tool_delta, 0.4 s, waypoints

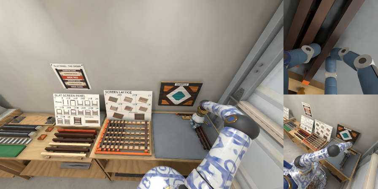R 459 717 502, 0 100 -1, -100 0 2, 12, tips 0 -26 146, 7 4 147, -7 4 147. Base. Camera 748, 0 60 80, 100 0 0

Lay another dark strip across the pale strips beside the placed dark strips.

R500500500500500500488t500512497i486492492m514492492 B500500500
